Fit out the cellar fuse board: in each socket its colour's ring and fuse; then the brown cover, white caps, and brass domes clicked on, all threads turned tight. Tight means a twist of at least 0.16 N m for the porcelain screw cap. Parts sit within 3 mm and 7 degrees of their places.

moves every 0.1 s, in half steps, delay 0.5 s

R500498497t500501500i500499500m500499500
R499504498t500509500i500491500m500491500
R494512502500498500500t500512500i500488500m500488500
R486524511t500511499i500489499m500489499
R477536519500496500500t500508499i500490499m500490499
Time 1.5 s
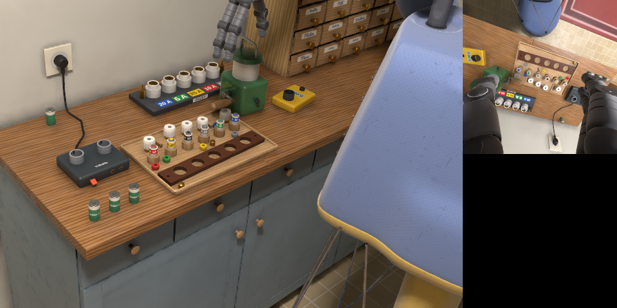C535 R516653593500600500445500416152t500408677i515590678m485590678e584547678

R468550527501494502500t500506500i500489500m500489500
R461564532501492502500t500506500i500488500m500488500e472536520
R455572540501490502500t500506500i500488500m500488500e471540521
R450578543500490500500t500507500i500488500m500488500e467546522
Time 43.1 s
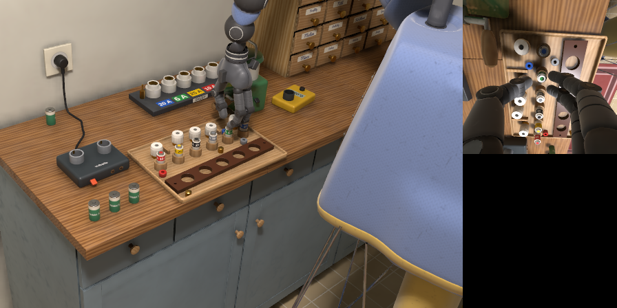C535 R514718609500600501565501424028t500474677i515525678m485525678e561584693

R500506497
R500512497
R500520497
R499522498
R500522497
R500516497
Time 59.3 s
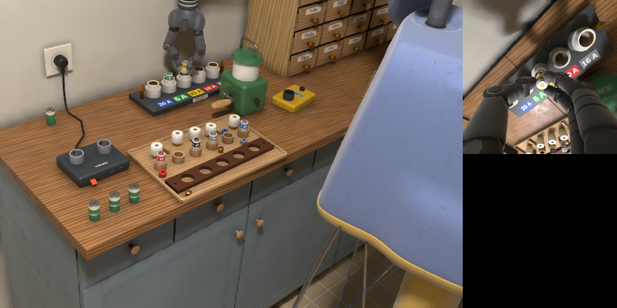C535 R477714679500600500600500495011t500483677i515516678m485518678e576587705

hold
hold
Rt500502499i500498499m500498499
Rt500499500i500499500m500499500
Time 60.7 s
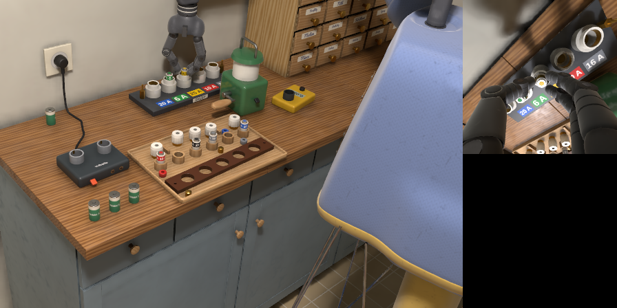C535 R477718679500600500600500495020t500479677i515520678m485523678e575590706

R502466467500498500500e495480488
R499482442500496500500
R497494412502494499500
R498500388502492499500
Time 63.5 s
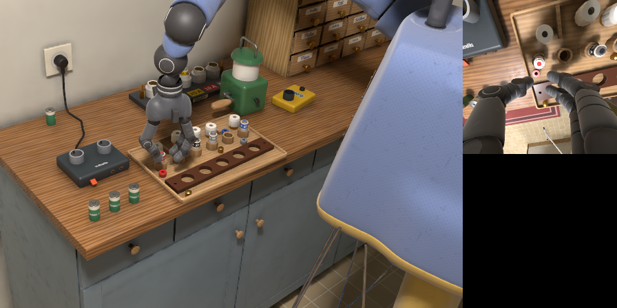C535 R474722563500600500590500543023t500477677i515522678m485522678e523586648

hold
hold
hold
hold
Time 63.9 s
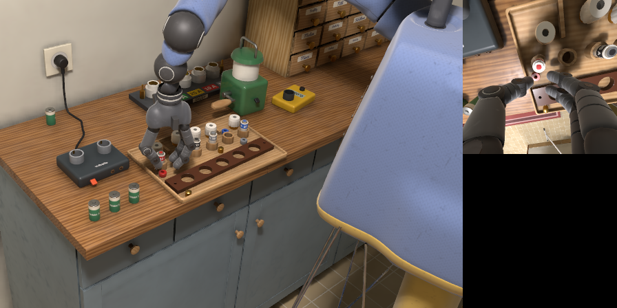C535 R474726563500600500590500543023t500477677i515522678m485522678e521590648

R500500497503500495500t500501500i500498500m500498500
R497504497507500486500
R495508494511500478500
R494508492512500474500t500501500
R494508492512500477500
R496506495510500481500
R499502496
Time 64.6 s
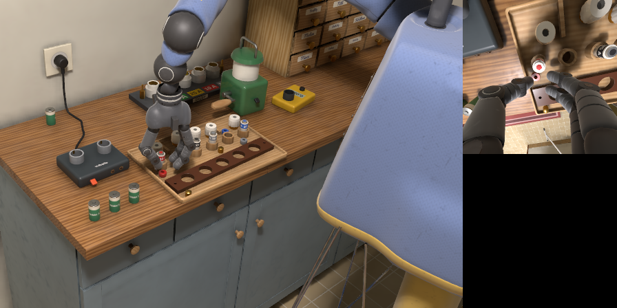C535 R474727563503600501590497543022t500477677i515521678m485521678e520590645

R502500499
R505498503
R509498505500500500500
R511498507
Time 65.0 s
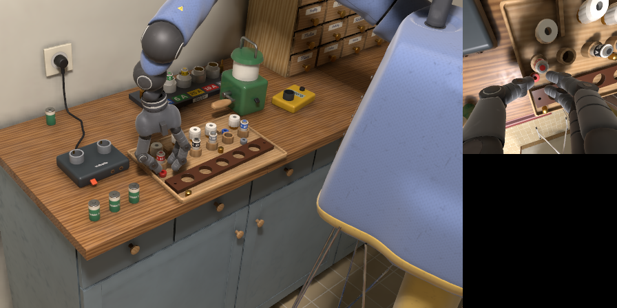C535 R473728562517598508589481542020t500478677i515520678m485520678e515591635

R515500509
R518500509e505494509
R519498510e505496509
R516498507
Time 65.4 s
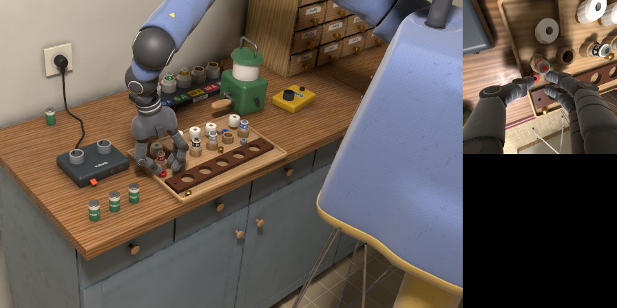C535 R474729562522597511588476542020t500478677i515520678m485520678e514592631

R512500505
hold
R503498500
R502492499498500504500
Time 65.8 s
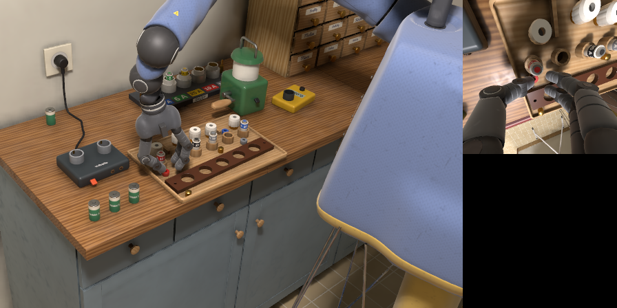C535 R477729564522597511588476542020t500478677i515520678m485520678e515590634

R504488499496500511500
R507486502492500519500
R510484502489500524500
R510474502488500523500
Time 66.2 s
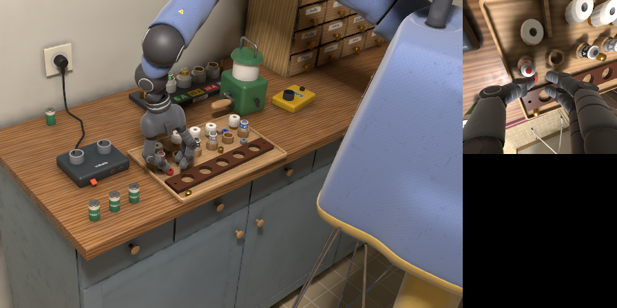C535 R478729566522597510588476542020t500478677i515520678m485520678e516590635

R506466501489498522500
R500460497493494514500
R496462495497486505500
R485478489500470500500e505478488
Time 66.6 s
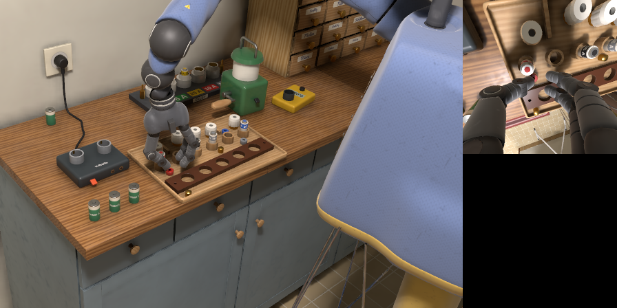C535 R479727566515599508589484543020t500478677i515520678m485520678e518589641

R479496487500458500500
R484516490502466499500
R493526495500480500500
R499528498
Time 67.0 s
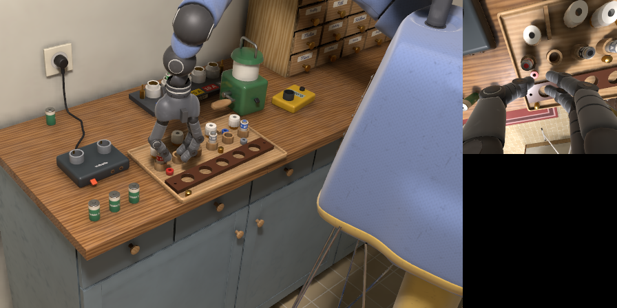C535 R479721566500600500589500545020t500478677i515520678m485520678e525585652

R500524497
R500516497
R500508497
hold
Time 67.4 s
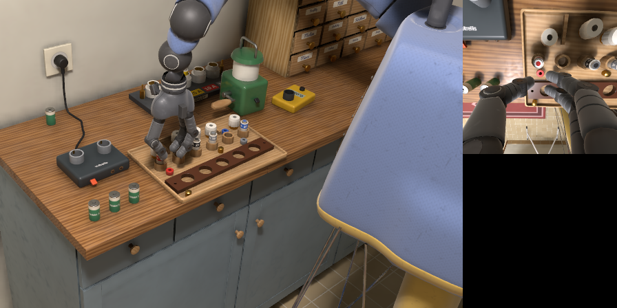C535 R476720565500600500577500564020t500478677i515520678m485520678e525582648

hold
hold
hold
hold
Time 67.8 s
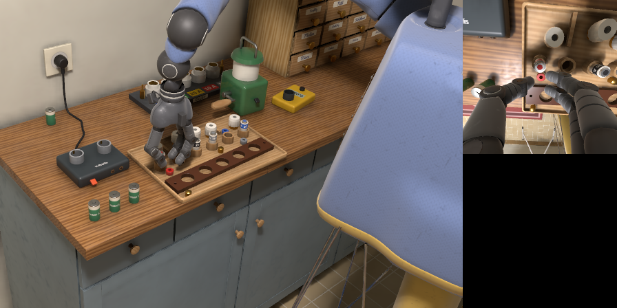C535 R476725565500600500574500567020t500478677i515520678m485520678e523586648

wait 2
R503506497502498499500
R504514499502496499500
R503520497500496500500
R502522499500496500500
R502522499500498500500
R500518497
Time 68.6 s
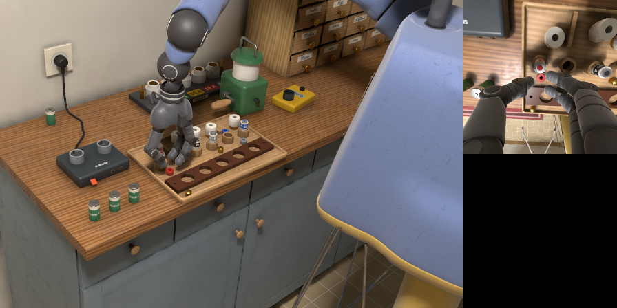C535 R476726565500600500574500567020t500478677i515520678m485520678e523586648

R500510497
hold
R502502499i500501500
hold
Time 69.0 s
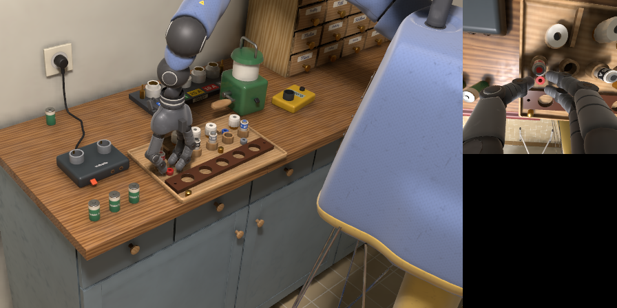C535 R476730565500600500572500569020t500478677i515520678m485520678e522589648

hold
Rt500505500i500496500m500495500
R503500500
R504500502t500505500i500496500m500495500
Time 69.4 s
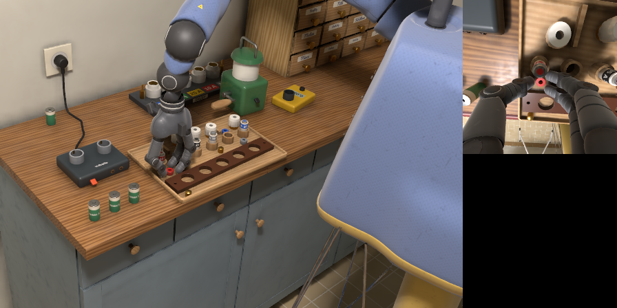C535 R476732564500600501572499569019t500478677i515519678m485520678e521590647

R504498502t500506500i500496500m500495500
Rt500500499i500501500m500495500
Rt500502499i500499500m500499499
Rt500504498i500499499m500499499
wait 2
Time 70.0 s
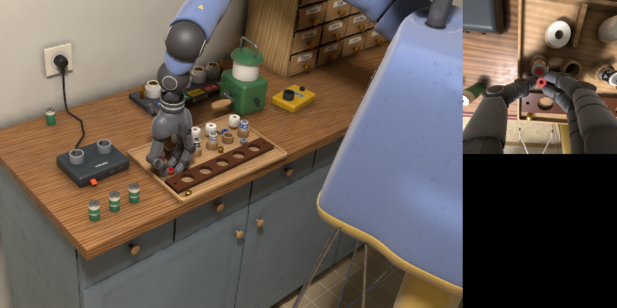C535 R477732565500600500572500569011t500482677i515516678m485516678e521590648

R502498499m500498499
R502496499
R502492499
R502488499
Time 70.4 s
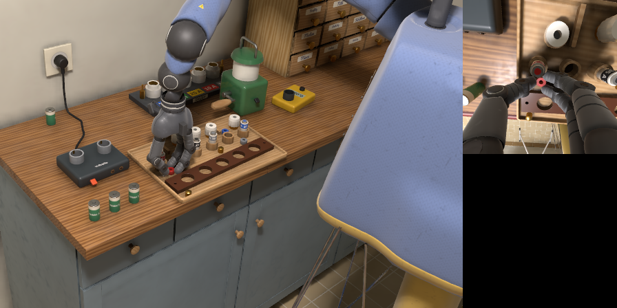C535 R477732565500600500572500569009t500483677i515514678m485514678e521590648

R500478497e507484499
R500466497
R500440497
R502420499t500503501i500497501m500497501
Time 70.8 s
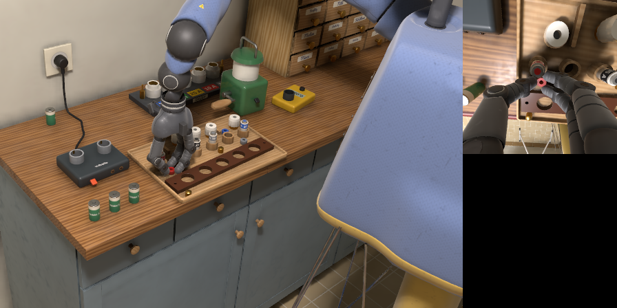C535 R477732565500600500572500569008t500484677i515515677m485514678e521590649

R501440502
Rt500503501i500496501m500496501
Rt500504500i500495500m500495500
R499498498t500501500i500498500m500499500
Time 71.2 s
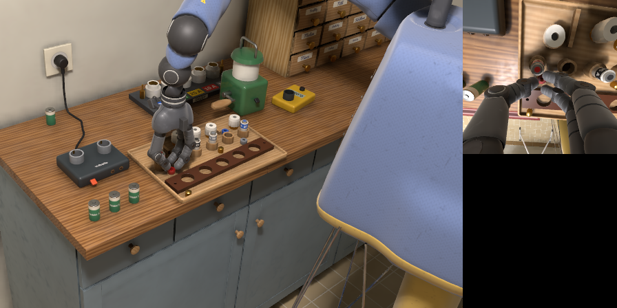C535 R477728565500600500572500569005t500486676i515514677m485513677e523587648

R502494499500494500500t500498500i500501500m500502500
R504492499500482500500t500492500i500507500m500508500
R508496501500464500500t500489500i500510500m500511500
R510498502500444500500t500490500i500509500m500510500
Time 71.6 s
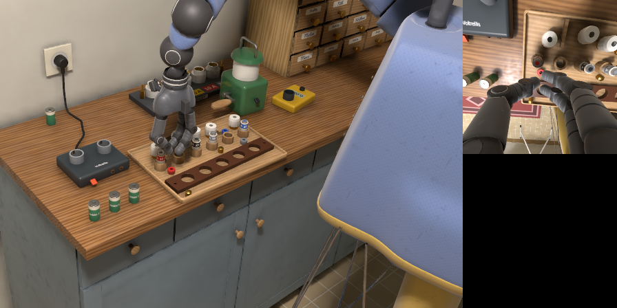C535 R477717566500600500572500569000t500489677i515512678m485510678e527580650

R509498505500434500500
R508498504500436500500e510478490
R507508502500452500500
R506520501500470500500
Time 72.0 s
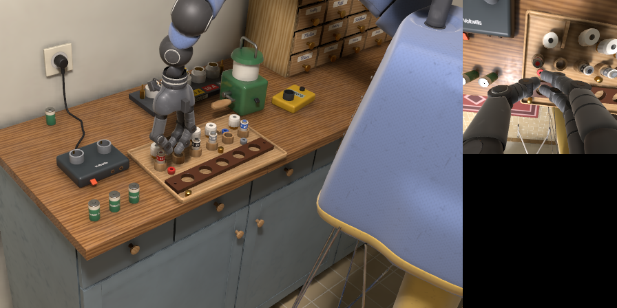C535 R477717566500600500568500573001t500488677i515511678m485511678e527579650

R502528499500486500500
R500532500
R500528500
R500522497
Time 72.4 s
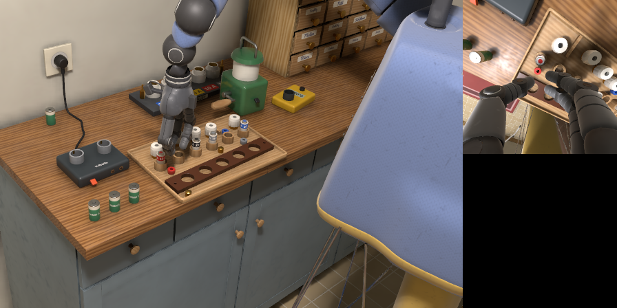C535 R479716567500600500532500595020t500478677i515520678m485520678e529575649

R502514496
hold
R500500497
hold
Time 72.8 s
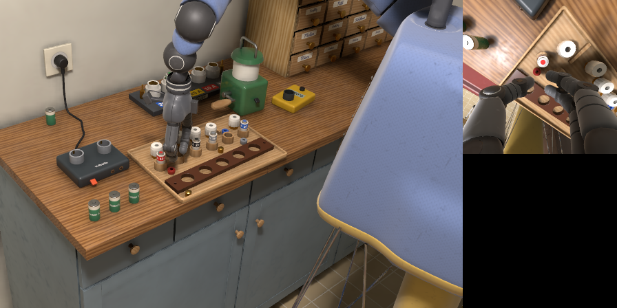C535 R479723568500600500518500598020t500478677i515520678m485521678e527578648

hold
hold
hold
R501502494512500498500
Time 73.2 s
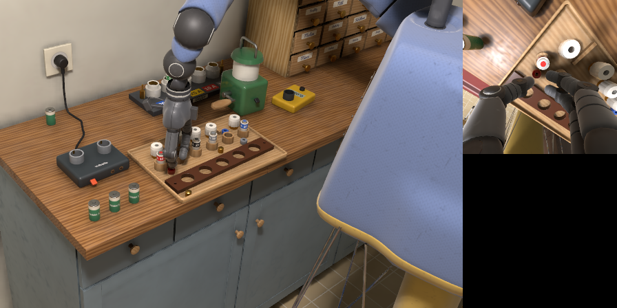C535 R479726568500600500518500598020t500478677i515520678m485521678e526580648

R499504493525500495500
R497508484538500492500e449508381
R498510481545500492500e439534372
R499512483543500493500e446534368
R500508487536500494500e464518377
R502504493522500498500
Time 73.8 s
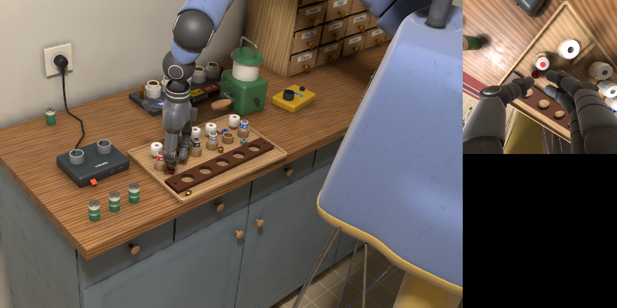C535 R479726568501600505518495598020t500478677i515520678m485521678e525579645

R503500497510500500500
R502498506
R502498509
R501498514
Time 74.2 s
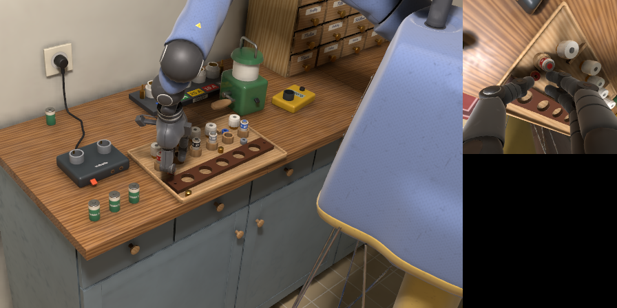C535 R479728566507594535517465592020t500478677i515520678m485521678e514583614

R503498516
R502498519
R504498517
R504498515
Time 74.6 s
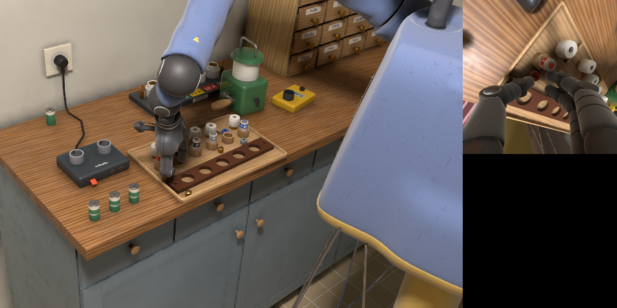C535 R479729566507592539517461590020t500478677i515520678m485521678e513583610

R503498510
R501496504
R501494502498500501500
R501490502491500502500
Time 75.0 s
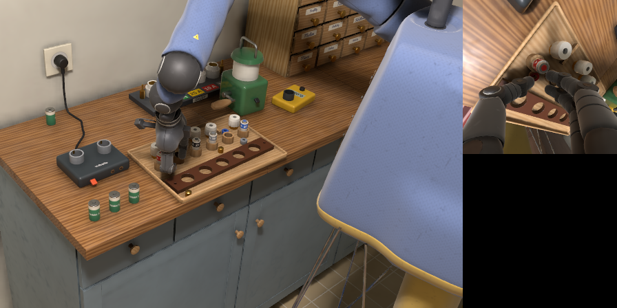C535 R479729569507592539517461590020t500478677i515520678m485521678e514583613

R501486504481500502500e520492569
R503484510468500505500e540474599
R504482515458500509500e560460624
R505474512455500508500e566474640
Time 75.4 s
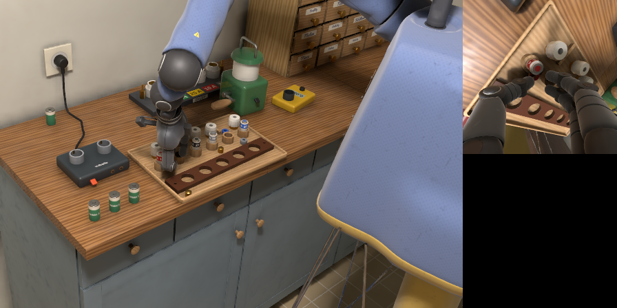C535 R479728571507592538517461591020t500478677i515520678m485521678e514582615

R505466509459500507500e562498638
R501462504474506506500e545504595
R500464500490518503500
R501478494497540500500
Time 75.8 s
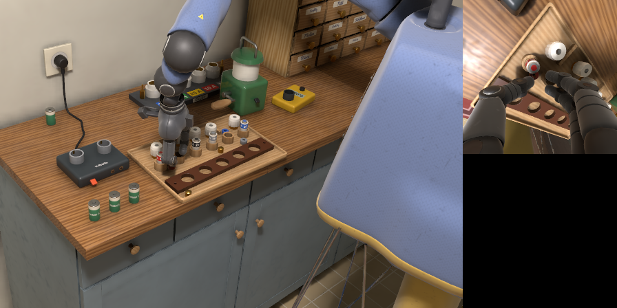C535 R479727572504597523518476596020t500478677i515520678m485521678e519580627

R499492493499562498500
R499500496500580500500
R500500497502592499500e489530515
R499498493500598500500
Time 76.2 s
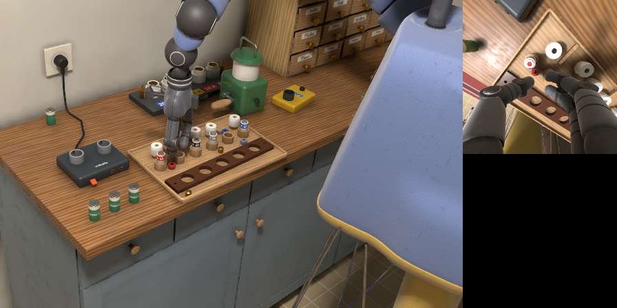C535 R479719574500600500524500597020t500478677i515520678m485521678e531575652

R499498493500600500500
R499498493500600500500e490532513
R499498493500600500500
R498498491500600500500
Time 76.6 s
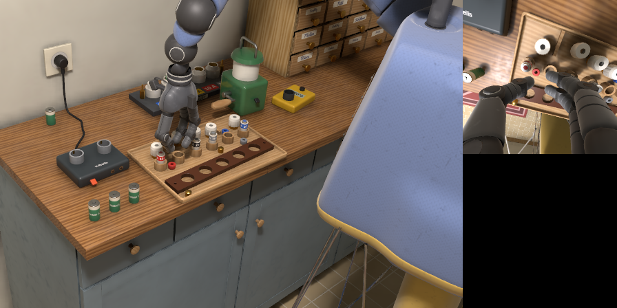C535 R479719573500600500564500577020t500478677i515520678m485521678e531579655

R498500491502600499500e489534509
R499500493502600499500e489530506
R501500494502594499500
R501502494500580500500
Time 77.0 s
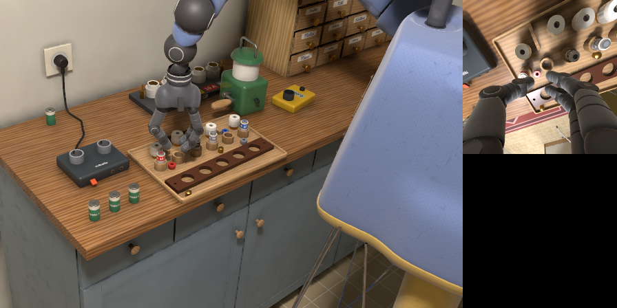C535 R479718572500600500600500507020t500478677i515520678m485521678e528586659

R499508496500560500500
R500518497500536500500
R500526497500516500500
R502526496e492516496
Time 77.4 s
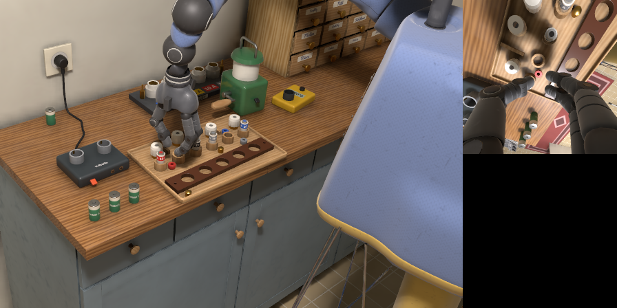C535 R478718571500600500584500446020t500478677i515520678m485521678e527591660

R500522497
R500514497
R500508497
hold
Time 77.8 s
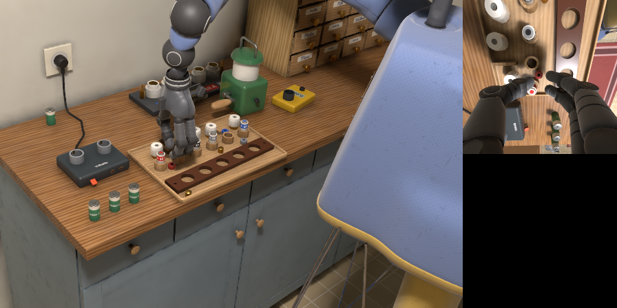C535 R478722571500600500558500419020t500478677i515520678m485521678e525599662

hold
hold
hold
hold
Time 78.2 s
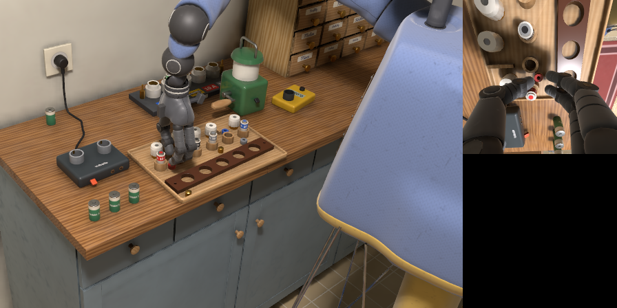C535 R478726571500600500558500419020t500478677i515520678m485521678e524600662

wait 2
R497508500500518500500
R494520502500532500500
R497526503500526500500
R500526500
R500518497501502502500
R500510497
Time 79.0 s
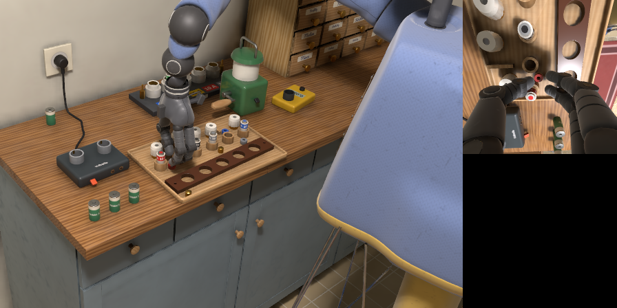C535 R478726571500600500557500418020t500478677i515520678m485521678e524600662

hold
hold
hold
hold
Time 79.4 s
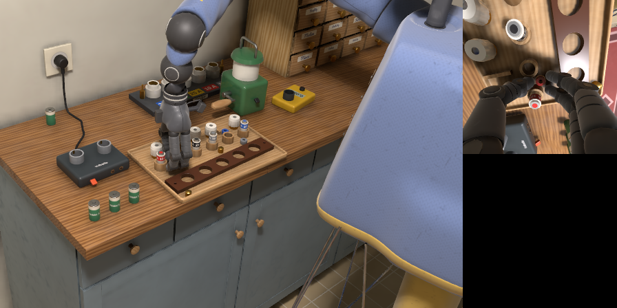C535 R477732572500600499544499410020t500478677i515520678m485521678e523606663

R500500497t500504500i500495500m500495500
Rt500505500m500494500
R501500494t500505500i500494500m500494500
Rt500505500i500494500m500494500
Rt500501500i500494500m500494500
Ri500499499m500497499
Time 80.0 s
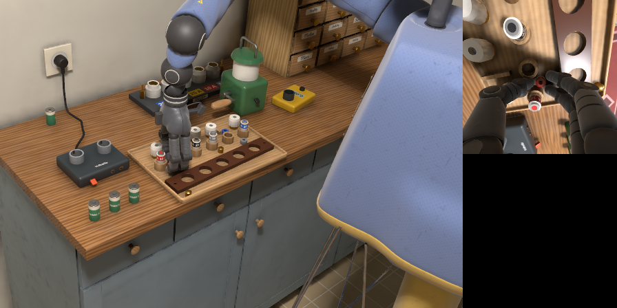C535 R477732572500600500544500410020t500478677i515520678m485521678e522606662

Rt500504498i500496498
Ri500497498
hold
R502500496
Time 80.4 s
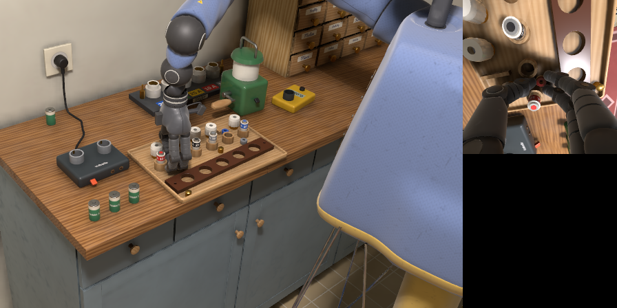C535 R477732571500600500544500410011t500482677i515516679m485515679e522606662

hold
hold
R500484497
R502464496
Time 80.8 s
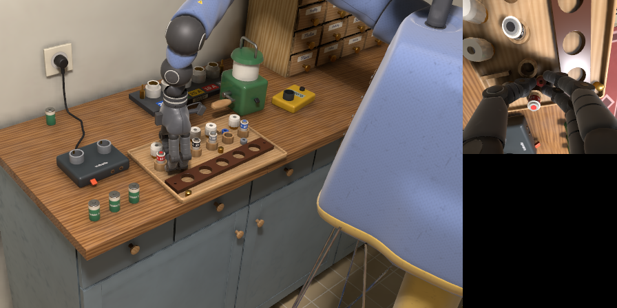C535 R477732571500600500544500410009t500482677i515515678m485513678e522606662

R502432496m500498499e517456502
R502410499i500499500e524434498
R503412513e537412498
R504438520t500502501i500497501m500496501e537426501
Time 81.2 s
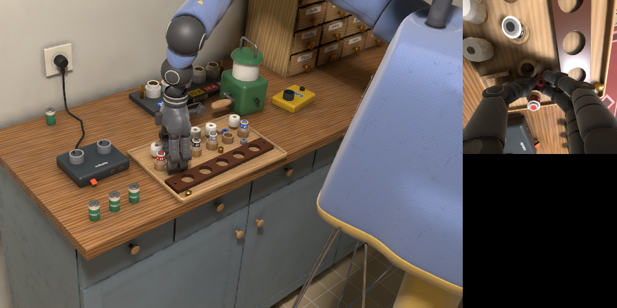C535 R477732571500600500544500410009t500482677i515515678m485513678e522606662

R503470516i500497501
Rt500503501i500496500m500496500
Rt500504501i500496500m500497500
R499500496502498499500t500501500i500499500
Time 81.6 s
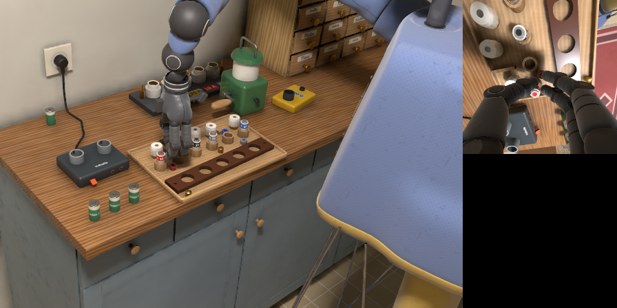C535 R477718572499600500544500410004t500486675i515512677m485512677e527592662

Rt500502499i500498499m500497499
Rt500502499i500497499
hold
R502500493500492500500t500499500i500501500m500501500
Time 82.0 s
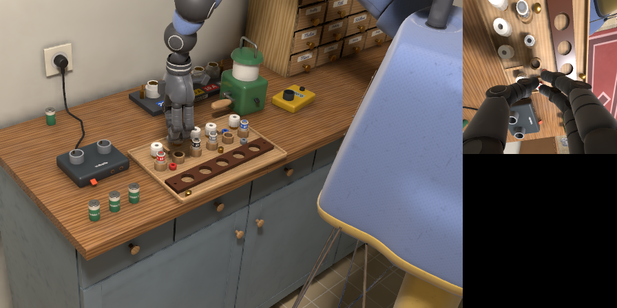C535 R478712575499600500544500410000t500488676i515510678m485508678e531587663

R504506486500480500500t500494500i500508500m500508500
R506518482500470500500t500489500i500513500m500513500
R508532481500466500500t500489501i500512501m500513501
R506540485500474500500i500508501
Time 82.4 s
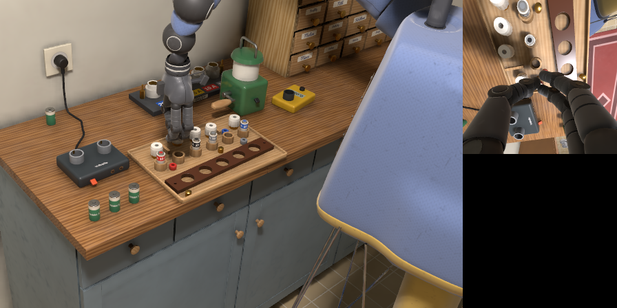C535 R478712575500600500545500411000t500490676i515507677m485506678e530587662

R502542490t500497500m500504500
R500536497
R502528499e492518499
R500516497
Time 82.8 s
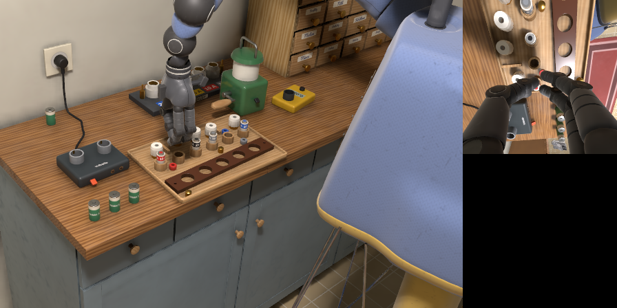C535 R478714573500600500556500417005t500485676i515512677m485512678e529588660

R500506497
R500502497
hold
hold
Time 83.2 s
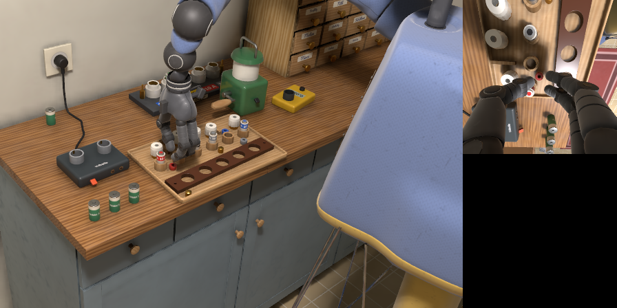C535 R479723571500600500565500424019t500478677i515520678m485520678e526593659

hold
hold
hold
hold
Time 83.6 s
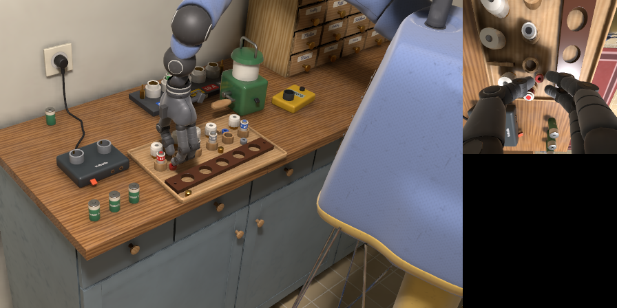C535 R479726571500600500565500424020t500478676i515520678m485520678e525594659

R497504497500512500500
R496512498500524500500
R496522498500522500500
R496526498500514500500
R499522498
R500516497
R502510496
